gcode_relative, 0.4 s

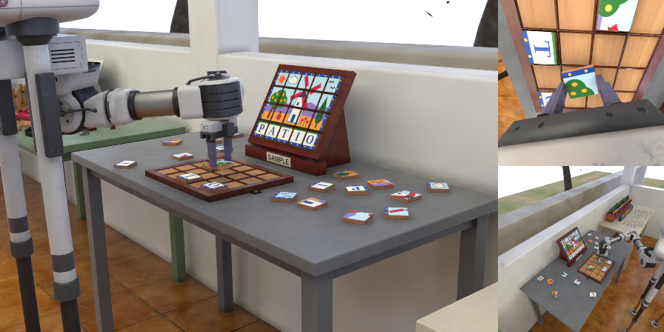R 662 24 69, 0 0 -100, 96 27 0, 55. Base. Camera -317 -1448 512, 57 78 -25, 80 -60 -3

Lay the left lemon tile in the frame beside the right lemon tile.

G91 G1 X25.8 Y90.9 Z-0.2 A-0.1 B-0.4 C-7.7 S50.4
